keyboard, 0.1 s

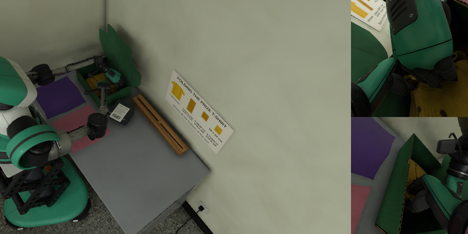R -180 1490 1101, 16 99 4, -40 3 92, 20, tips 15 28 125, 21 63 125, 4 63 125, -13 63 121, -28 65 110. L -102 1489 1179, 21 97 15, -83 10 54, 21, tips 15 -28 125, 21 -64 125, 4 -64 125, -13 -64 122, -27 -66 109. Base. Camera 1534, 16 82 54, 98 -19 0

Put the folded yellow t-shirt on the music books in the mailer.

R> r2 k1 l1 z3 thumb 0 4 0 index 0 -2 0 middle 0 -3 0 ring 0 -2 -1 little 0 -3 0 L> d1 r2 l1 z4 index 0 2 0 middle 0 2 0 ring 0 1 0
